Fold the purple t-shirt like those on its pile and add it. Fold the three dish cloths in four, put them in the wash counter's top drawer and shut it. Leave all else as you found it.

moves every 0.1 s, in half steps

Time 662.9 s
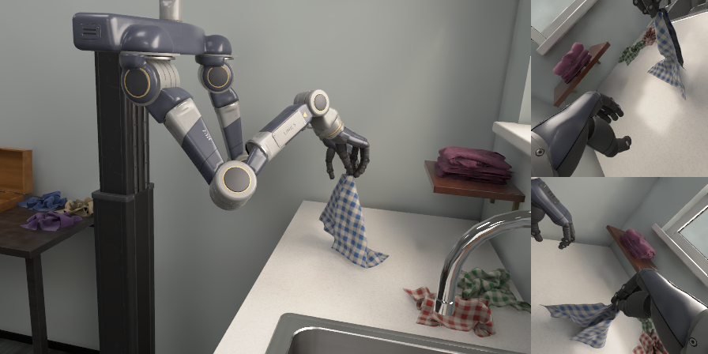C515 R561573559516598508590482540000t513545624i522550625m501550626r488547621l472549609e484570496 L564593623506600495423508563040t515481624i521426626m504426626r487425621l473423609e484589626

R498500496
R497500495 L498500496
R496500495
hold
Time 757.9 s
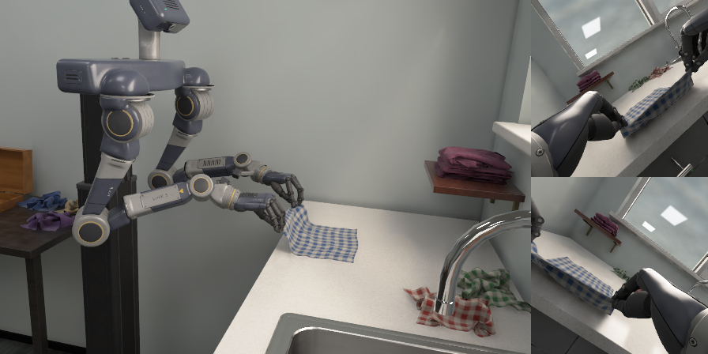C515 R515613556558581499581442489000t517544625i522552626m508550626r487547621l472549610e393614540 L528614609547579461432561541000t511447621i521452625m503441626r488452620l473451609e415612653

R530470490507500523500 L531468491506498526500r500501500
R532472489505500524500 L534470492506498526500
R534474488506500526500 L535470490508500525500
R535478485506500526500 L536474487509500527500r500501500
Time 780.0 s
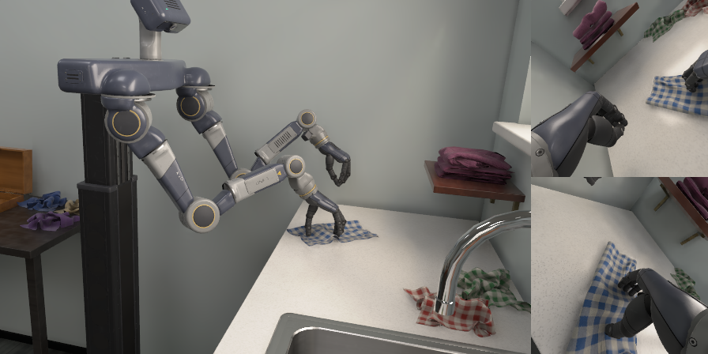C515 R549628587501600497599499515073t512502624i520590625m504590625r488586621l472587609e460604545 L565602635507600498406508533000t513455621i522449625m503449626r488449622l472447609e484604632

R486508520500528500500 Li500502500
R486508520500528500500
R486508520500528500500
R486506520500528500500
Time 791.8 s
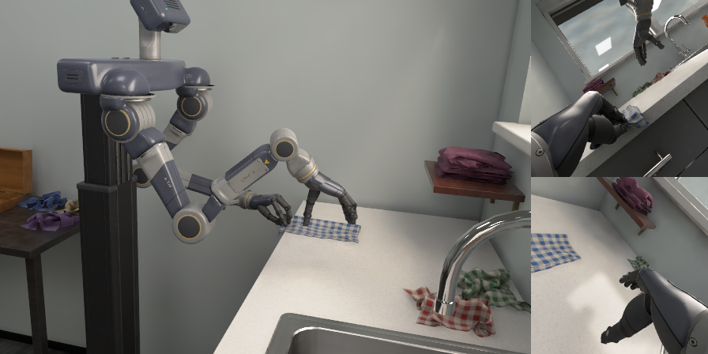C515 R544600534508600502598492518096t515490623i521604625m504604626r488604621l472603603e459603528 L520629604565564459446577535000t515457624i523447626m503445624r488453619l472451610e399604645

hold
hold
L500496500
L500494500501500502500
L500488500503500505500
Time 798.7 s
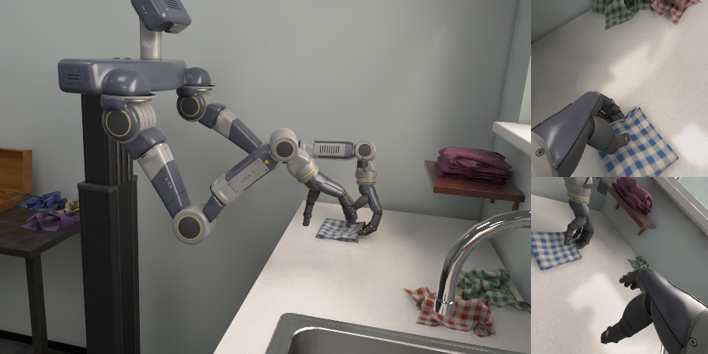C515 R544600534508600502598492518096t515490623i521604625m504604626r488604621l472603603e459604528 L574624588447584489420456541027t515474624i521433625m504433625r487433621l472433609e507579627

hold
hold
hold
L497498499500500496500
L502498499497500488500
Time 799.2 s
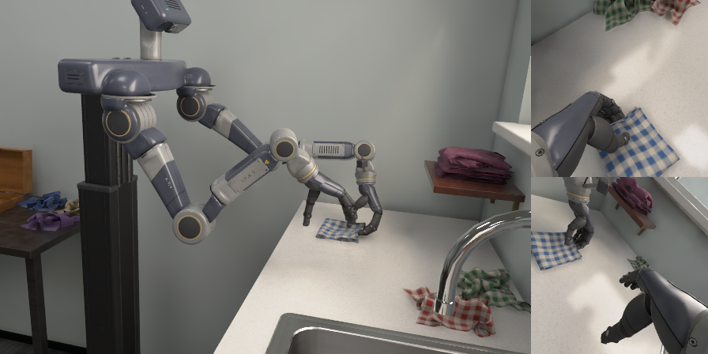C515 R544600534508600502598492518096t515490623i521604625m504604626r488604621l472603603e459604528 L574624588449585488420457541025t515473624i521433625m504433625r487433621l473431609e506580627

L505498497495500480500
L508496498493500477500
L509496496494500474500
L512498497493500472500
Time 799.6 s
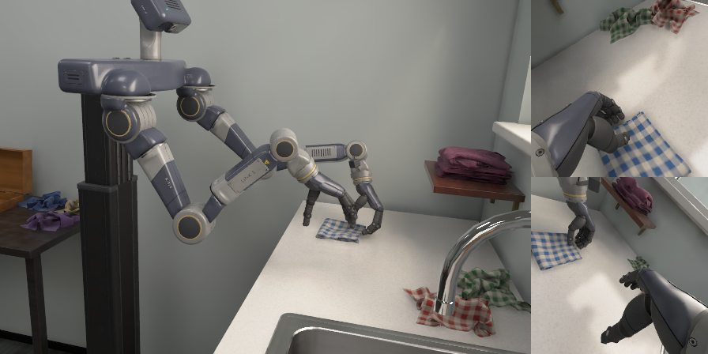C515 R544600534508600502598492518096t515490623i521604625m504604626r488604621l472603603e459604528 L577624587464592485414473543025t515473624i521433625m504433625r487433621l473431609e501588628

L512498497493500472500
L513496496493500472500
L515496495493500472500
L513496496491500473500
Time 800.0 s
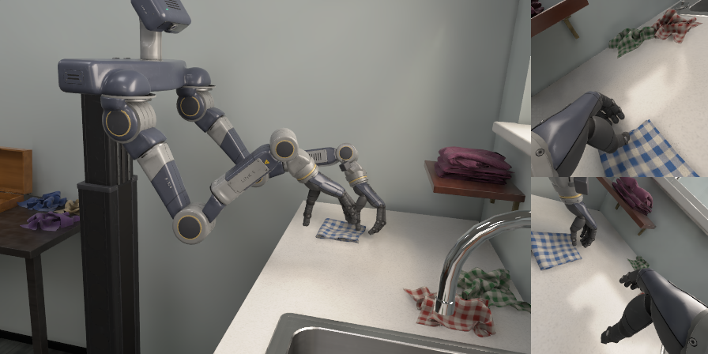C515 R544600534508600502598492518096t515490623i521604625m504604626r488604621l472603603e459604528 L582624586484597480410494544025t515473624i521433625m504433625r487433621l473431609e495594629

L512496497494500478500
L508496498497500486500
hold
L500498500499500498500
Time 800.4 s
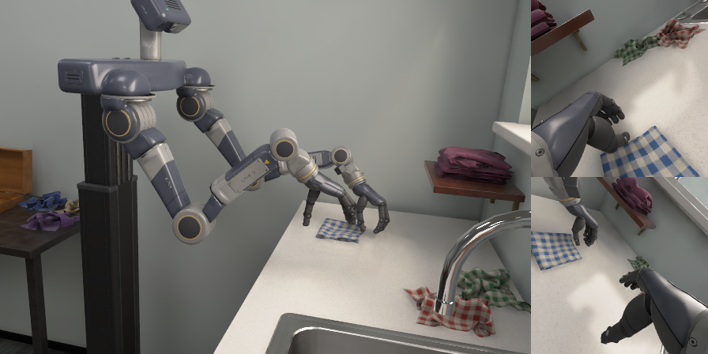C515 R544600534508600502598492518096t515490623i521604625m504604626r488604621l472603603e459604528 L584623585495597477410505544025t515473624i521433625m504433625r487433621l473431609e493597630

L498498501
hold
Lt500505500i500496500m500496500r500495500l500496500
L496494500502498499500t500513500i500487500m500487500r500488500l500487500
L496486500504498498500t500519500i500481500m500483500r500485501l500481500
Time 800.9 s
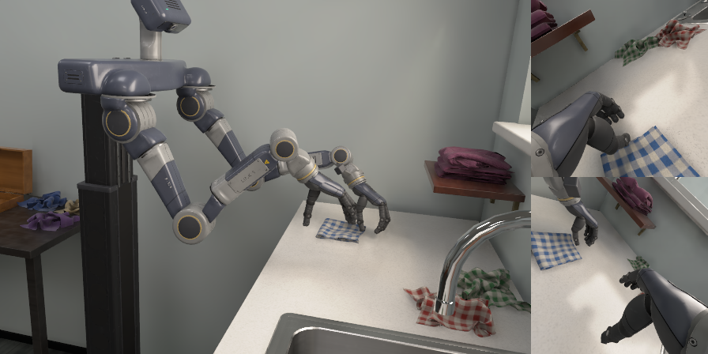C515 R544600534508600502598492518096t515490623i521604625m504604626r488604621l472603603e459604528 L584623585495597477410506543035t515478624i521428625m504428625r487428621l472425609e493598630

L494478501510496497500m500485500r500486500l500486500
L493472504514492497500i500493500m500492500r500491500
L487470504517490498500
L482474504517492498500
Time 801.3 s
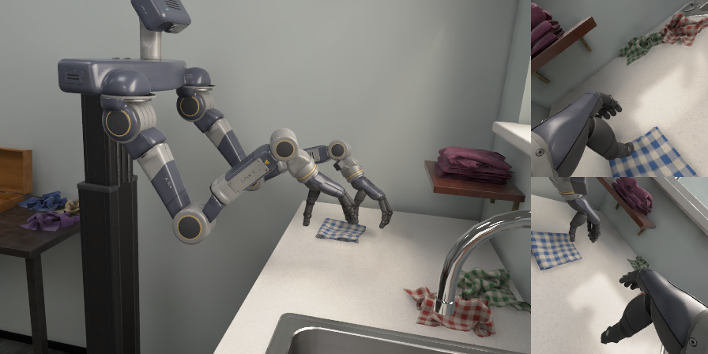C515 R544600534508600502598492518096t515490623i521604625m504604626r488604621l472603603e459604528 L583618586498599486408503539064t515492624i521414625m504414625r487414622l472411609e493597629

L479480503518492496500
L477488507516490497500
L473494509513490498500
L469500509509492500500
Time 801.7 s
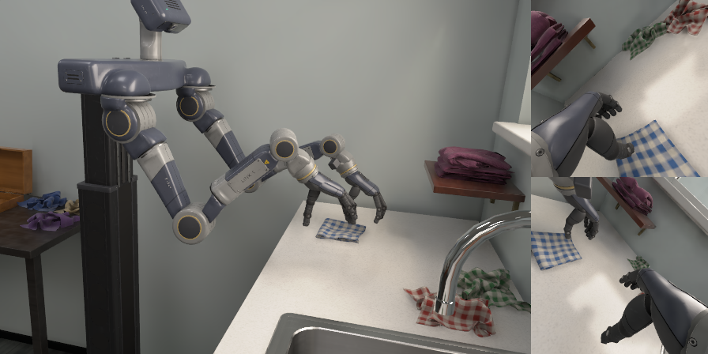C515 R544600534508600502598492518096t515490623i521604625m504604626r488604621l472603603e459604528 L578615588500600498405501532064t515493624i521414625m504414625r487413622l472411609e491599628

L462504510506494499500
L457510512503492501500
L453516514503492501500
L453518514502494499500
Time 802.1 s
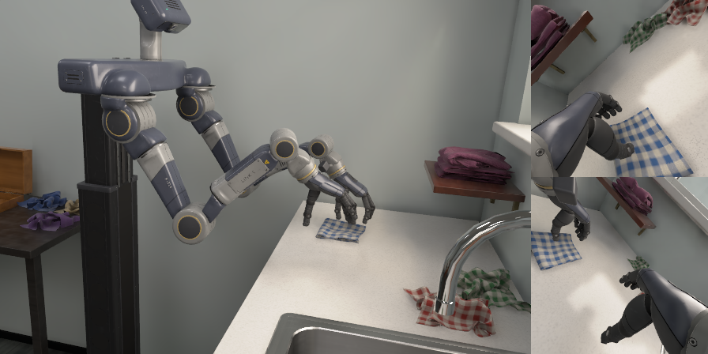C515 R544600534508600502598492518096t515490623i521604625m504604626r488604621l472603603e459604528 L570617590501600501404500527064t515493624i521414625m504414625r487413622l472411609e484604630

L462516510500496500500
L474510506
L487504502500498500500
L496500502
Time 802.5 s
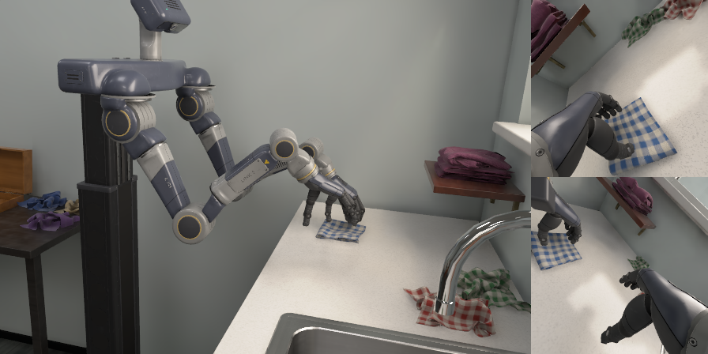C515 R544600534508600502598492518096t515490623i521604625m504604626r488604621l472603603e459604528 L564620592501600501403501525064t515493624i521414625m504414625r487413622l472411609e479607631

hold
hold
L498506501
L498514501501500502500
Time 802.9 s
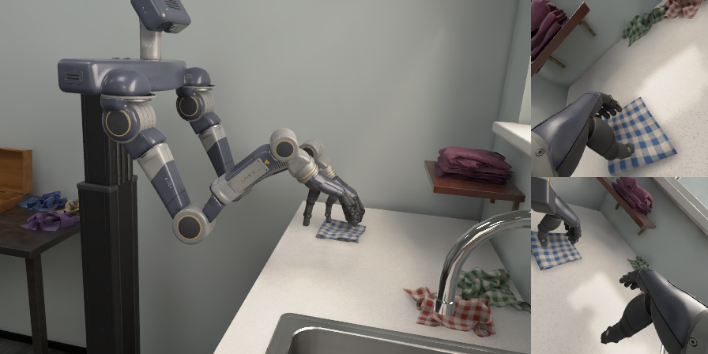C515 R544600534508600502598492518096t515490623i521604625m504604626r488604621l472603603e459604528 L564621592501600501403500524064t515493624i521414625m504414625r487413622l472411609e479608631

L498520501
L498522501
L498522501
L498516501502500499500
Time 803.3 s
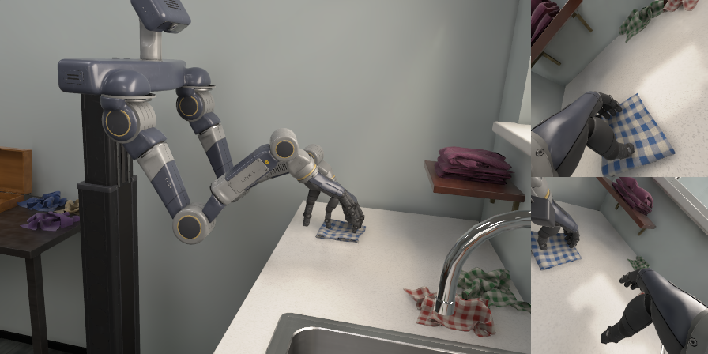C515 R544600534508600502598492518096t515490623i521604625m504604626r488604621l472603603e459604528 L564626592500600502403499524064t515493624i521414625m504414625r487413622l472411609e478608632

L498508501
hold
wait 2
L498500501
L498504501
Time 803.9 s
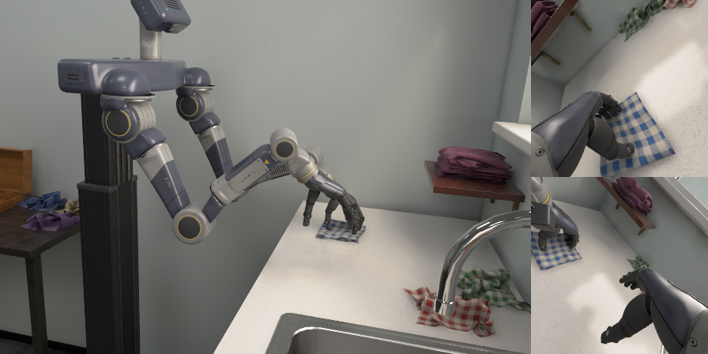C515 R544600534508600502598492518096t515490623i521604625m504604626r488604621l472603603e459604528 L564627592500600502403500524064t515493624i521414625m504414625r487413622l472411609e477609632

L498506501
L498506501
L496508502
L496510502
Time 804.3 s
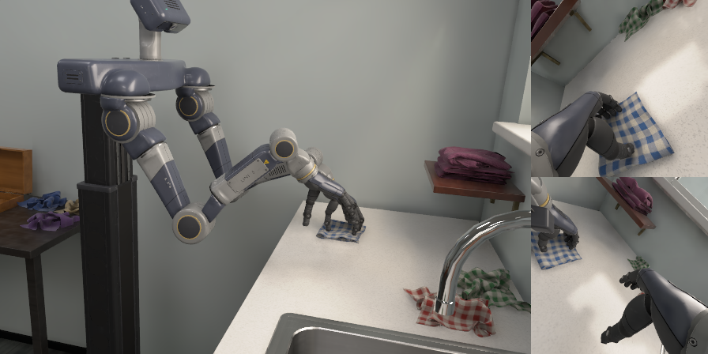C515 R544600534508600502598492518096t515490623i521604625m504604626r488604621l472603603e459604528 L564628592501600502403500524064t515493624i521414625m504414625r487413622l472411609e477609632

hold
hold
Li499500500
L495508509
L490508516
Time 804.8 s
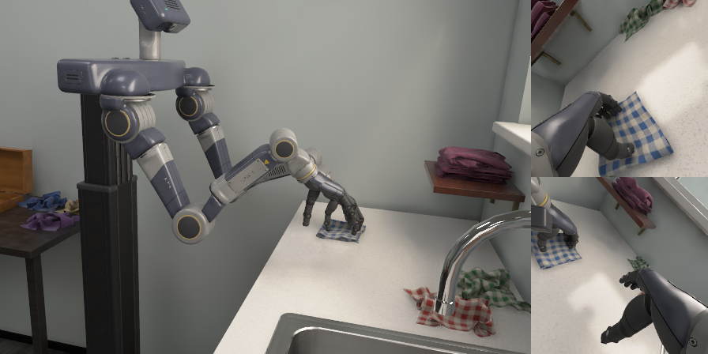C515 R544600534508600502598492518096t515490623i521604625m504604626r488604621l472603603e459604528 L564628592501600502403501525064t515493624i521413625m504414625r487413622l472411609e476609632

L487508524i500500501m500500501
L485508529500500504500m500500501
L485508532
L486508531
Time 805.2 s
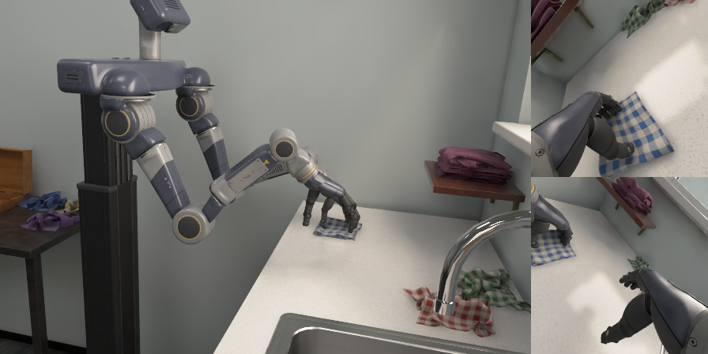C515 R544600534508600502598492518096t515490623i521604625m504604626r488604621l472603603e459604528 L562627598501600501403501525065t515492624i521412626m504413626r487413622l472411609e473611634

L486508527
L490506520i500502500m500501500
L493506512m500502500
Li499503499
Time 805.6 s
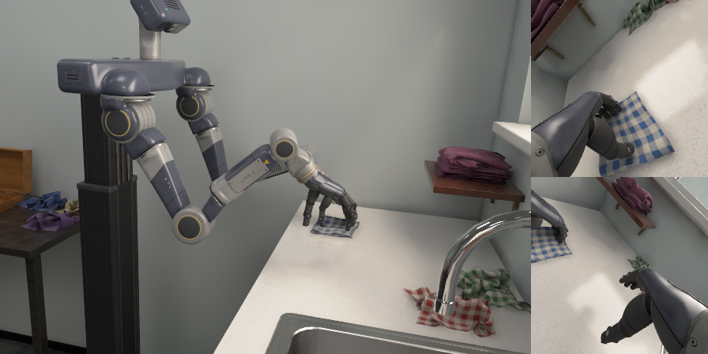C515 R544600534508600502598492518096t515490623i521604625m504604626r488604621l472603603e459604528 L561627601501600501403500525065t515492624i521413626m504413625r487413622l472411609e472612635

hold
hold
Li500501500
L495506504
L495508512
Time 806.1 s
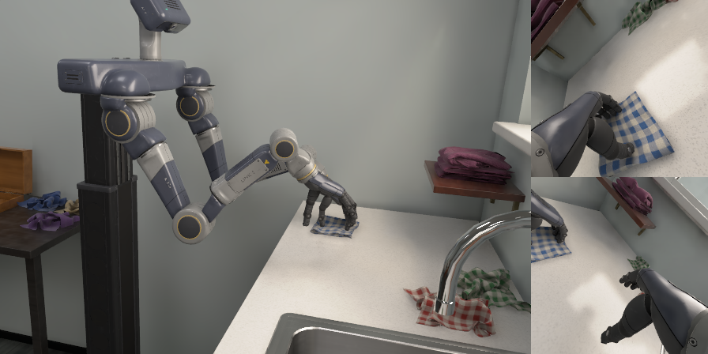C515 R544600534508600502598492518096t515490623i521604625m504604626r488604621l472603603e459604528 L560627601501600502403500525064t515493624i521414625m504414625r487413622l472411609e472612635

L494508519
L490508534
L485506547
L483506555i500500501
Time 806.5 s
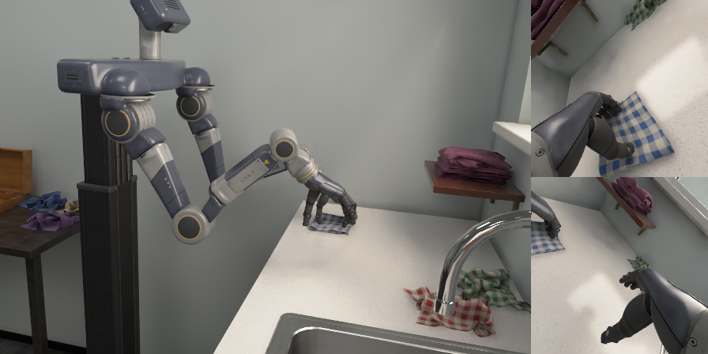C515 R544600534508600502598492518096t515490623i521604625m504604626r488604621l472603603e459604528 L559627609501600501403500525064t515493624i521414625m504414625r487413622l472411609e469613637

L482506558m499500501
L479506557502500504500
L476506556t499501500i500501500
L474506555t499500500
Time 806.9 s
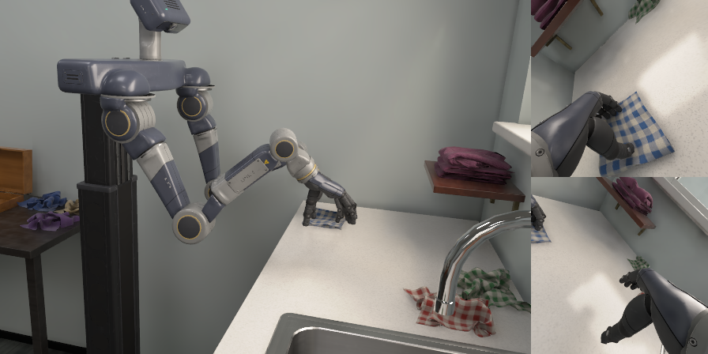C515 R544600534508600502598492518096t515490623i521604625m504604626r488604621l472603603e459604528 L555627620501600502403500525065t515493624i521414626m504413626r487413622l472411609e465615640

L471506554m500501500
L470506553
L468506549
L467506547m500501500
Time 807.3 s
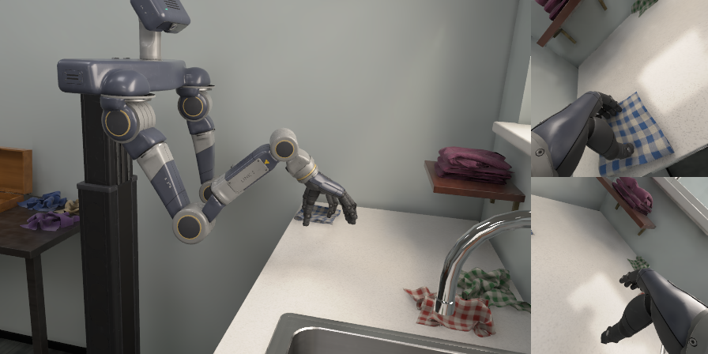C515 R544600534508600502598492518096t515490623i521604625m504604626r488604621l472603603e459604528 L549627631501600502403500525064t515493624i521414626m504413626r487413622l472411609e459616641

L467506543
L474506533i501501500
L481504520
L487504511m500501500
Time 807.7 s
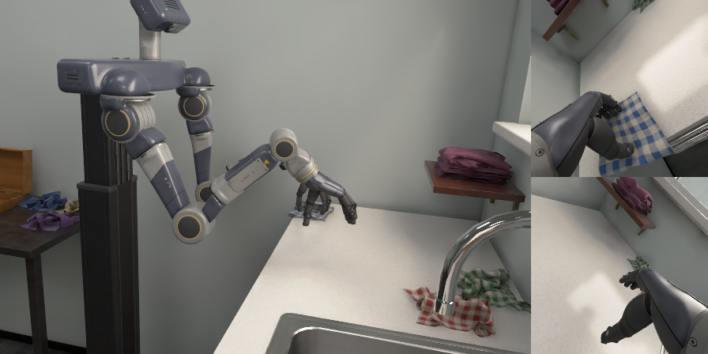C515 R544600534508600502598492518096t515490623i521604625m504604626r488604621l472603603e459604528 L544627636500600502403500525064t515493624i522414626m504414625r487413622l472411609e455617642

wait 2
Li500501500
Lt500496500i499504500m500505500r500504500l500505500
L496496502t500488500i499512500m500512500r500512500l500512500
L498482501498500501500t501493500i500503500m500502500r500506500l500505500
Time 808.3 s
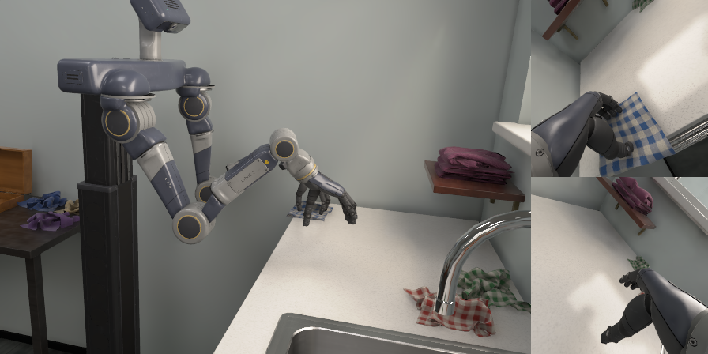C515 R544600534508600502598492518096t515490623i521604625m504604626r488604621l472603603e459604528 L544627636500600502403499525055t515488624i521418626m504419625r487418622l472418609e455617642

L503462496496498497500t502478497i500511499m500505499r500505500l500503500
L505444493496500495500t503464489i500519496m500510497r500504500l500504500
L506442486497504495500t500501500i500503500m500503500r500504500l500503500
L507446479498508496500t499514503i500496501m500501501
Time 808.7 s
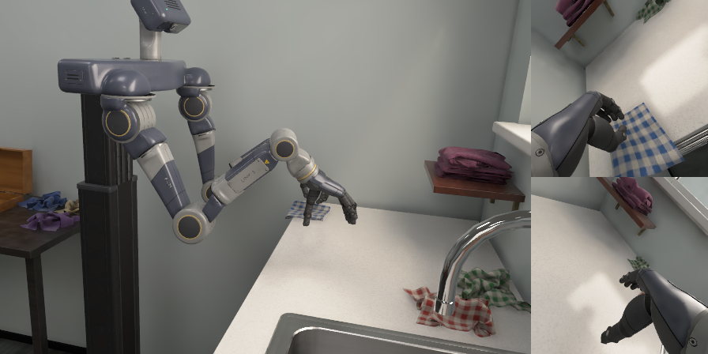C515 R544600534508600502598492518096t515490623i521604625m504604626r488604621l472603603e459604528 L546617635503600499403503526016t517461619i521434624m504427624r487425622l472423609e461616642

L510450471498514496500
L511452463497516495500
L511456454497516495500
L512460447498516496500
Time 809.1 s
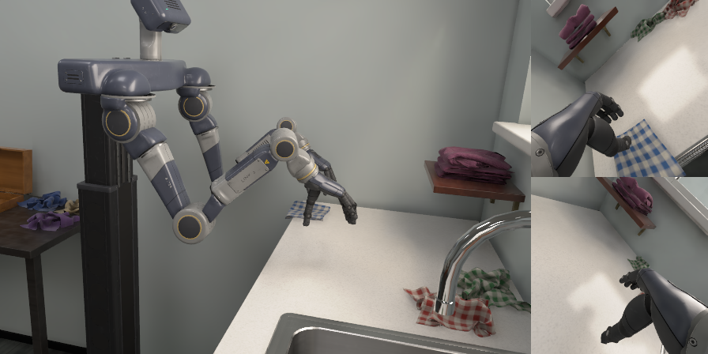C515 R544600534508600502598492518096t515490623i521604625m504604626r488604621l472603603e459604528 L548607627506600498407506536040t515480624i521426625m504425625r487425622l472423609e469613642

L515462439496516497500
L516466432496516495500
L518472422497514495500
L518476418497514495500
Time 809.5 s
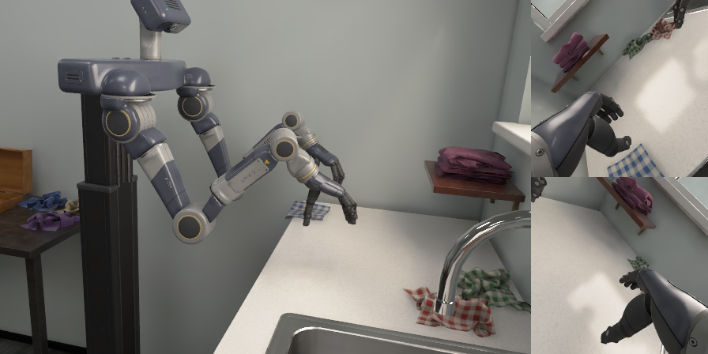C515 R544600534508600502598492518096t515490623i521604625m504604626r488604621l472603603e459604528 L553600612508600495412509546040t515481624i521426625m504425625r487425622l472423609e478609639

L517482416498514496500
L517490421498514496500
L511494441498510496500
L505496464498506496500
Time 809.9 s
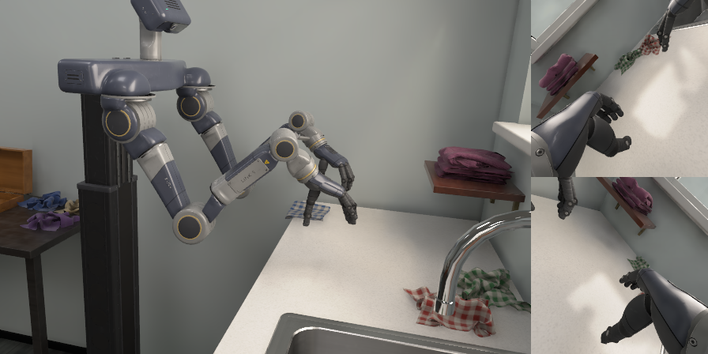C515 R544600534508600502598492518096t515490623i521604625m504604626r488604621l472603603e459604528 L557597595510599493417512555040t515481624i521426625m504425625r487425622l472423609e483606634

L502498486
hold
L498500501
hold
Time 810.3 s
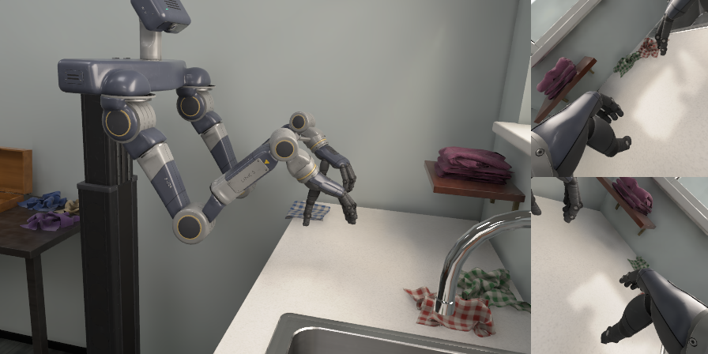C515 R544600534508600502598492518096t515490623i521604625m504604626r488604621l472603603e459604528 L557597593510599492418513555040t515481624i521426625m504425625r487425622l472423609e483606634

hold
hold
B502497500
B507487500
B514474500
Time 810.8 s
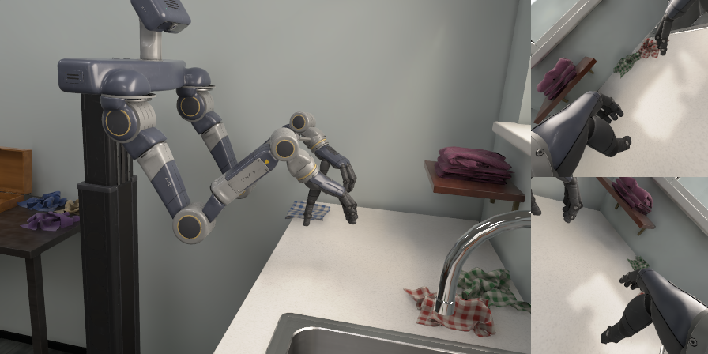C515 R544599533508600502598492518096t515490623i521604625m504604626r488604621l472603603e460604526 L557597592511599492418513555040t515481624i521426625m504425625r487425622l472423609e483606631

B521462500
B526455500
B528451500
L498498501 B527452500
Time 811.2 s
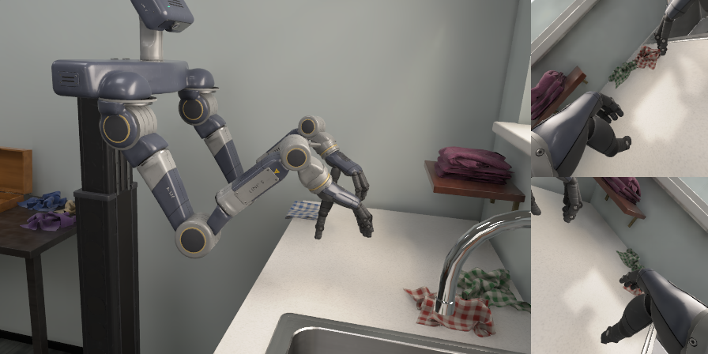C515 R551600510508600503598492518096t515490623i521604625m504604626r488604621l472603603e465604505 L564597569510599493418513556040t515481624i521426625m504425625r487425622l472423609e489605611

B524457501
B519466501
B512478500
hold
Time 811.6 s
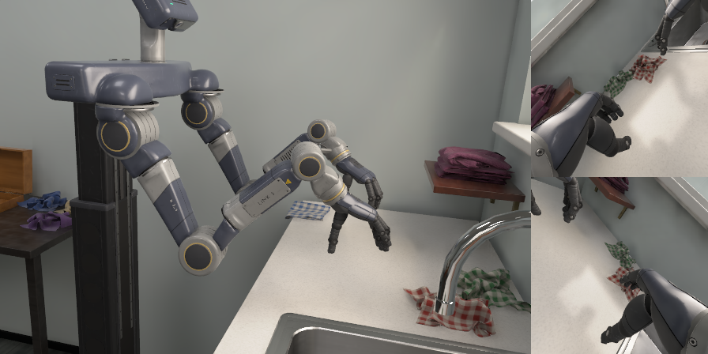C515 R555600493508600503598492518096t515490623i521604625m504604626r488604621l472603603e470604488 L568597552510599493418513555040t515481624i521426625m504425625r487425622l472423609e494606594

hold
hold
hold
hold
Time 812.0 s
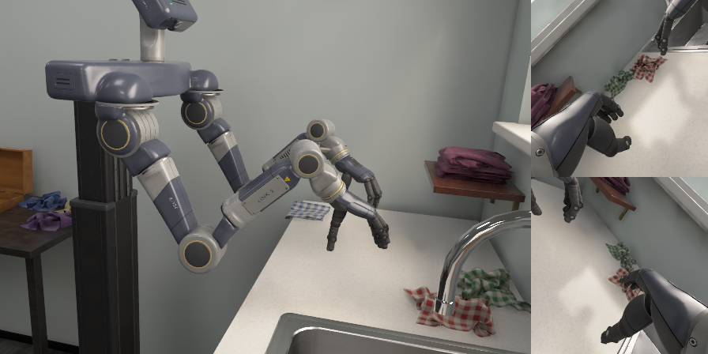C515 R555599495508600502598492519096t515490623i521604625m504604626r488604621l472603603e470604488 L568597555511599492418513555040t515481624i521426625m504425625r487425622l472423609e493606594

hold
hold
hold
hold
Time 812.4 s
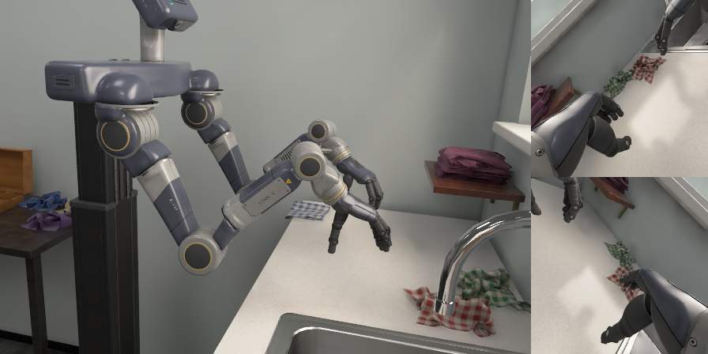C515 R555600494508600502598492518096t515490623i521604625m504604626r488604621l472603603e470604488 L568597553510599493418513555040t515481624i521426625m504425625r487425622l472423609e494606594

hold
R497498484500504500500t500508501i500494501m500497500r500495500l500499501 L501498484500502500500
R498498463500510500500t500516501i500486501m500489500r500488500l500493504 L505498464501504502500
R496496446500514500500i500487500r500488500 L507496445503506501500
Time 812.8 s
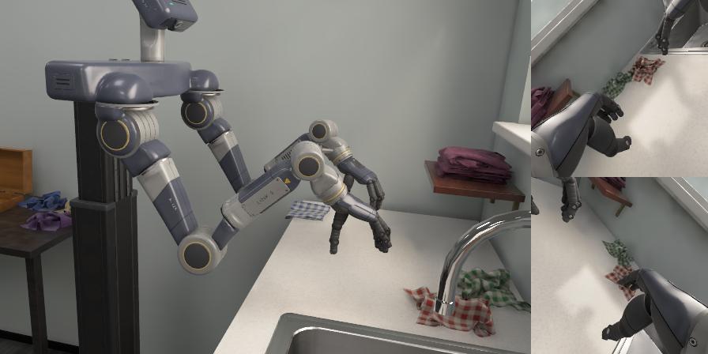C515 R555600490508600502599492515084t515498624i521596626m504599626r488598621l472600604e470604487 L569597550510599492418512557040t515481624i521426625m504425625r487425622l472423609e495604593

R495496436499518498500t500512500i500490500m500489500r500488500l500490504 L507496437503508501500
R493496432499518498500t500513500i500489500m500489500r500488500l500489503 L508496434501508502500
R493496436500518500500t500513500i500488500m500489500r500488500l500487502 L507494437502506504500
R496496446498516501500t500505500i500489500m500488500r500488500l500491500 L507494445503506501500
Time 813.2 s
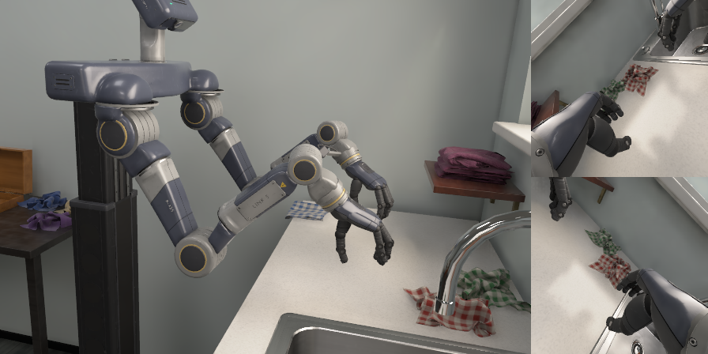C515 R554599476509600501600491502052t515515625i521581626m504584626r488582621l473584611e469603484 L571596536507600494421509561040t515481624i521426625m504425625r487425622l472423609e500600587

R495496458498512501500t500502500i500495500m500495500r500495500 L505496460500504500500
R496496478t500502500i500497500m500494500r500496500l500500499 L501498479500502500500
R497498495499502498500t500503499i500497499m500499499l500498499
Rt501513498i500492499m500496499
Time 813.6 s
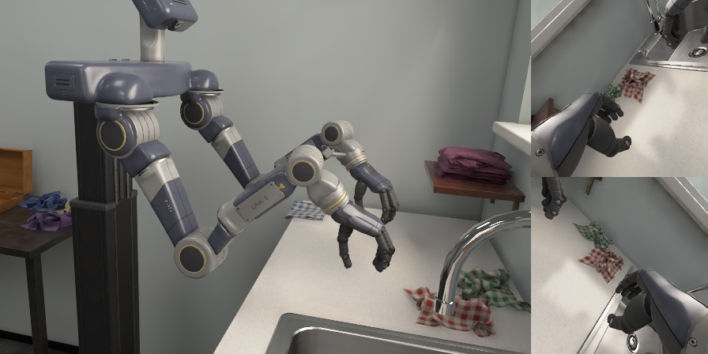C515 R554599470509600500600491496042t515519624i521574625m504576626r488575622l473579609e469603483 L572596530507600495423509563040t515481624i521426625m504425625r487425622l472423609e502598585

Rt500502500i500498500m500498500
Rt501507499i500497500m500496500 L499500503
Rt500494501i500504500m500499500
Ri500504500 L501500502
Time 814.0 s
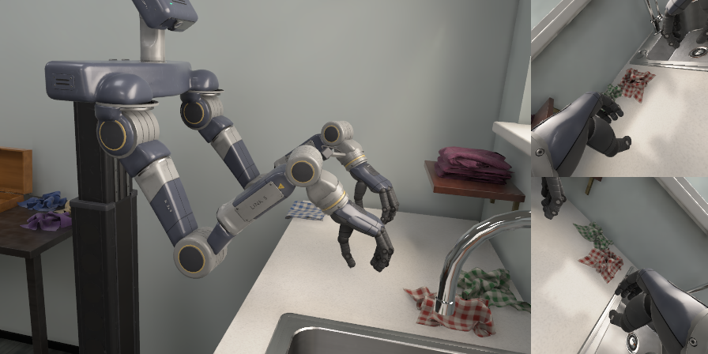C515 R554599470509600500600491496032t515525624i521571625m504573625r488575622l473577609e469603483 L572596530507600495423509563040t515481624i521426625m504425625r487425622l472423609e502598585

R498498501
hold
hold
R501500502t500505500i500497500m500496500r500496500l500495500 L499500498t500495500i500504500m500504500r500505500l500504500
R506500504500498500500i500496500m500495500r500495500l500494500 L502502495500502500500i500505500m500505500r500506500
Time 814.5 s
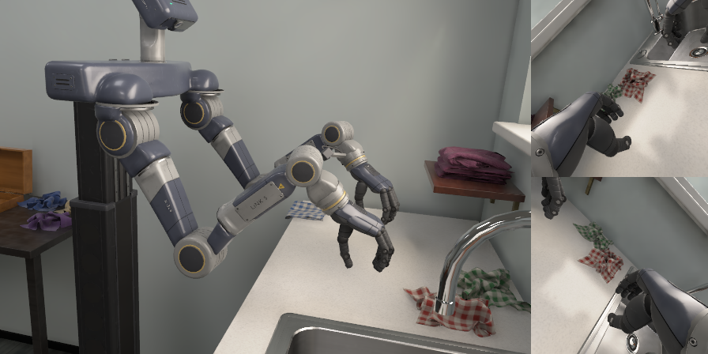C515 R554599470509600500600491496038t515520624i521574625m504573625r488574622l473576609e469603483 L572596530507600495423509563038t515480624i521427625m504426625r487427622l472424609e502598585

R513502505498496501500t500505500i500496500r500495500l500494500 L505506488t500495500i500505500m500505500r500506500l500504500
R521504506498494501500t500504500i500496500m499495500r500495500l500495500 L509508482501504502500t500496500i500505500m500505500r500506500l500505500
R528510506499492503500t500504500i500496500m499495500r500495500l500495500 L514512473503504501500t500496500i500505500m500505500r500506500l500505500
R535512507498490501500t500504500i500496500m500495500r500495500l500495500 L515514468502506499500t500496500i500505500m500505500r500506500l500505500
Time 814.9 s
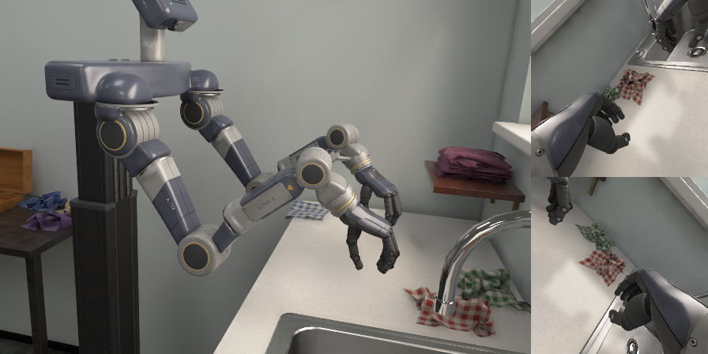C515 R559600471508600499600492501026t515526624i521568625m504566625r488567622l472568609e472601482 L575598526506600496424508565026t515474624i521434625m504433625r487435622l472430609e503596583

R537514507498490501500t500504500i500496500m500495500r500495500l500496500 L515518468502506499500t500496500i500505500m500505500r500506500l500505500
R535514507498490501500t500505500i500496500m500495500r500495500l500496500 L518518469502506499500t500496500i500505500m500505500r500506500l500506500
R533516508496490502500i500496500m500495500r500495500l500496500 L518520469502506499500t500496500i500505500m500505500r500506500l500506500
R535518507496490502500t499505500i500496500m500495500r500495500l500496500 L516522470501506502500t500496500i500505500m500505500r500506500l500506500
